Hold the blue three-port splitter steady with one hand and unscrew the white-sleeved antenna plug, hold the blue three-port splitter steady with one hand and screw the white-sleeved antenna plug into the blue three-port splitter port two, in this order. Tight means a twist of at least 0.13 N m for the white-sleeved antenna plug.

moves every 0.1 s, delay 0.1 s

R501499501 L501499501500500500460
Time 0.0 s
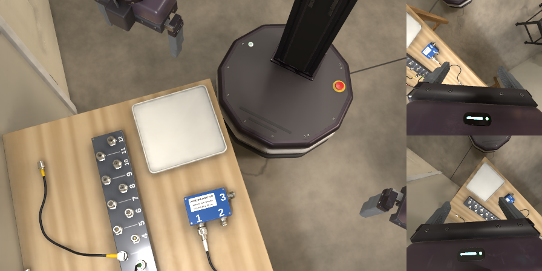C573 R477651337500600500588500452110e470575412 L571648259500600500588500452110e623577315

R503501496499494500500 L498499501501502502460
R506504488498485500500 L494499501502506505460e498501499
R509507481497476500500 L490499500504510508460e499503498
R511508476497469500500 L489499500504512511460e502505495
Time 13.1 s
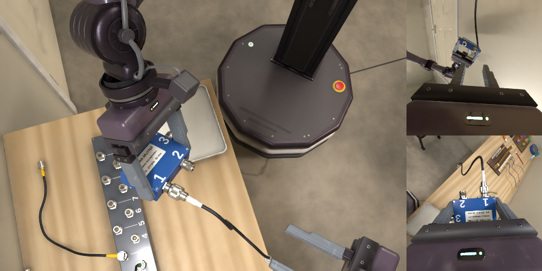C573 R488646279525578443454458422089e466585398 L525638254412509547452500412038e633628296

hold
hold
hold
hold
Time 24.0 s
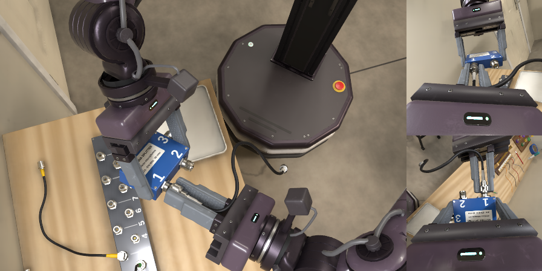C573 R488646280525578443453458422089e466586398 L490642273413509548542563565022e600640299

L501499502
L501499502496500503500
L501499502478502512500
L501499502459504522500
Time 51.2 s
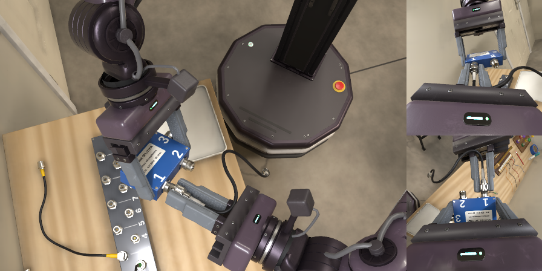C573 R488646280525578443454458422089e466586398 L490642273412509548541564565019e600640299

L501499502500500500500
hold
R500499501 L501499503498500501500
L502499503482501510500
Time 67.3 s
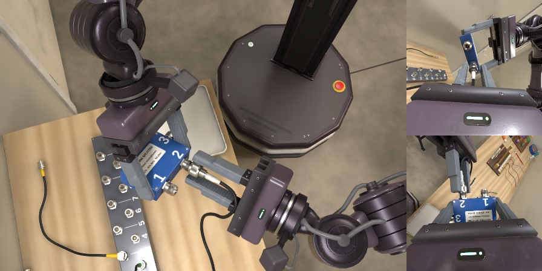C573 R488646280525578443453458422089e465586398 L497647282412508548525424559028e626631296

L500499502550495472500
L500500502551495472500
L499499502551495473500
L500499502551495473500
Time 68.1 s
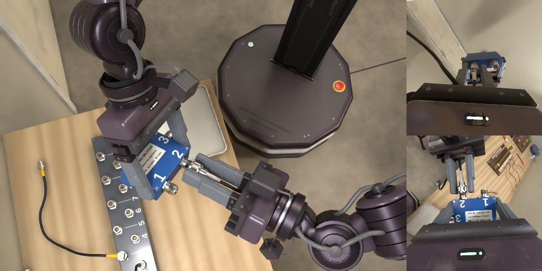C573 R488646280525578443454458422089e466586398 L496647282412509548453462420029e623644297

L500499502551495472500
L501498502551495472500
L501499502551495472500e488507502
L501499501550495473500
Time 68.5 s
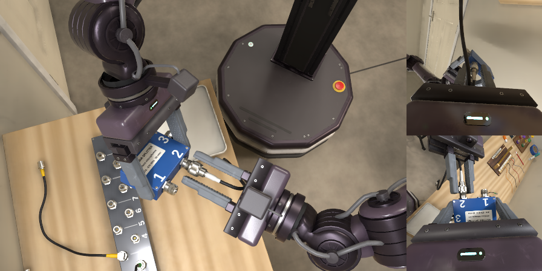C573 R488646280525578443454458422089e466586398 L496647282412509547459538417029e620648298

L500499502550495473500
L500499502551495472500
L501499502551495472500
L501499502551495473500
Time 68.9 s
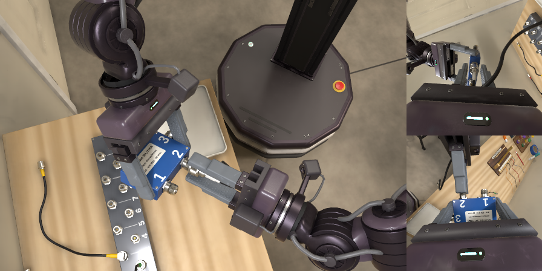C573 R488646280525578443454458422089e465586398 L496647282412509547494595471029e615652300

L501499502551495473500e487504502
R501498501500501500500 L501499502551495473500
L501498502546496475471
L501499502527498485500
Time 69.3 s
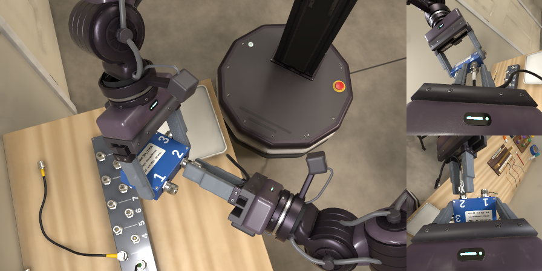C573 R488646280525578443454458422089e466586398 L496647282412508547533582546029e610656302

L501499502508499495500
hold
L501499502
hold
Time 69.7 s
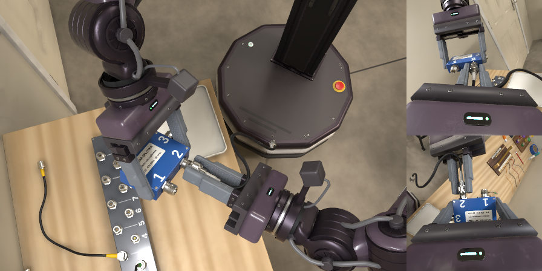C573 R488646280525578443453458422089e466586398 L496647282412509547541564565019e608657302

L501499502495501503500
L501499502476502513500
L501499502458504523500
L501499502450505527500
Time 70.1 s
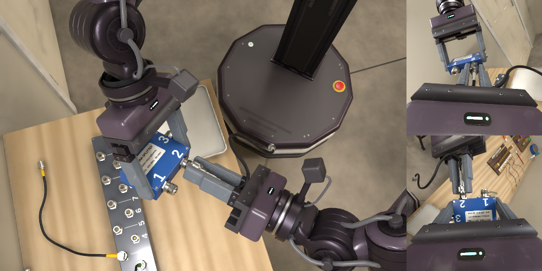C573 R488646280525578443454458422089e466586398 L496647282412508547536577553019e609656302

L501499502449505527500
L501499502449505527500e510487494
L500499502449505528500
L501499502449505528500
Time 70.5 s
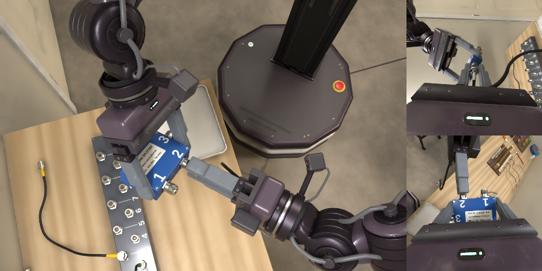C573 R488646280525578443454458422089e466586398 L496647282413508548499598480019e614653300

L501499502449504528500
L501499502449504528500
L501499502449505528500
L500499502449505527500
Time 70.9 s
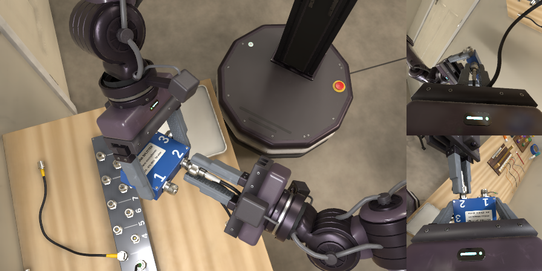C573 R488646280525578443454458422089e466586398 L496647282412508548462548421019e619649298

L500499502449504528500e507485496
L500499502449504528500
L501499502449505528500
L501499502449505528500
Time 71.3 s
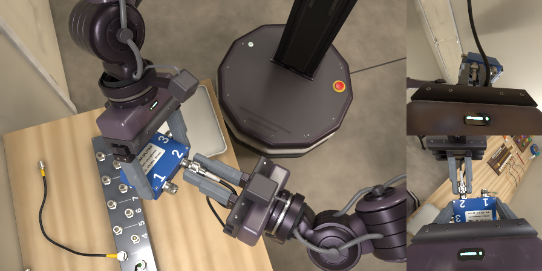C573 R488646280525578443454458422089e466586398 L496647282412508548453462420019e623643297

L500499501449504528500
L500499501449504528500
L500499502449504528500
L501499502449504528500
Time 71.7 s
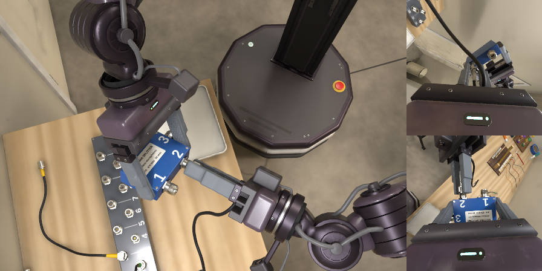C573 R488646280525578443454458422089e466586398 L496647282413508548479405478019e625637296

L501499502449504528500
L500499501449505528500
L500499501454505525500
L500499502473502515500
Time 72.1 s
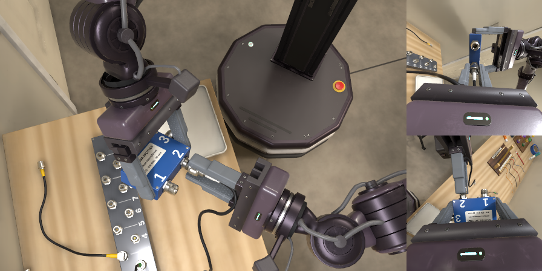C573 R488646280525578443454458422089e466586398 L496647282413509548521418553019e626632296

L501499502491500505500
hold
hold
hold
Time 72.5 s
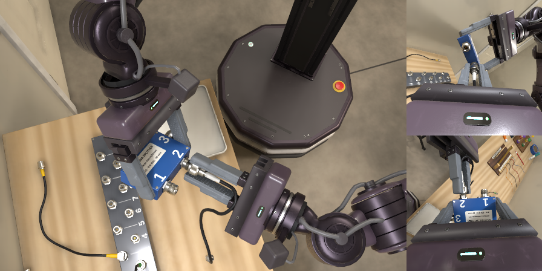C573 R488646280525578443454458422089e466586398 L496647282412509547532436570019e626630295

hold
hold
L500499502500500500510
hold
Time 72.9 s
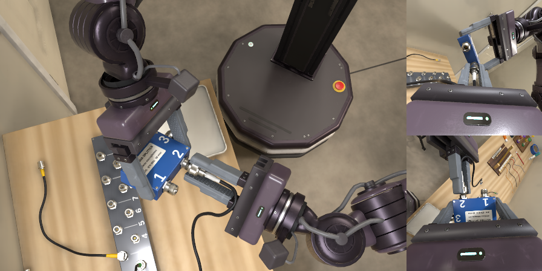C573 R488646280525578443454458422089e466586398 L496647282412509547532436570019e626630295

hold
hold
R501499501
L501499501
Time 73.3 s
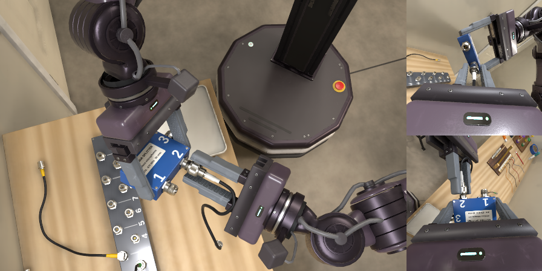C573 R488646280525578443453458422089e466586398 L496647282412509547532436570029e626630295

L501499501501500499500
L501499501517498491500
L501499501538496480500e497509500
L501499501549495473500
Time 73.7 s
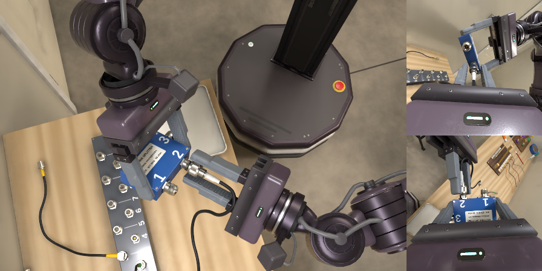C573 R488646280525578443453458422089e466586398 L496647282412508547527427563029e626631295

L501499501551495472500
L500499501551495472500
L500499501550496472500
L501499501550496473500
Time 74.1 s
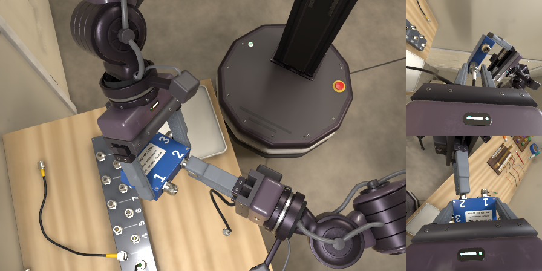C573 R488646280525578443453458422089e466586398 L496647282412509547482403484029e625637296

L501500502551495472500
L501500502551495472500
L501499502550495473500e491510501
L501499502550495472500
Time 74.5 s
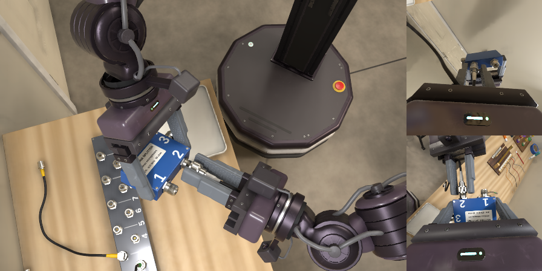C573 R488646280525578443454458422089e466586398 L496647282412509547456447428029e623642297

L500498502550495472500
L500499502551495472500
L500499501551495473500
L500499502551495473500
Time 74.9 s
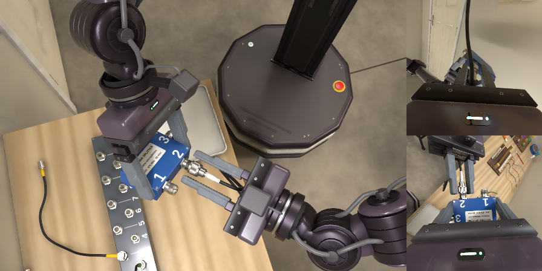C573 R488646280525578443454458422089e466586398 L496647282412509547460542418029e619649298

L501499502551495473500
L501499502551495472500e488505503
L501499502550495472500
L501499502550495473500
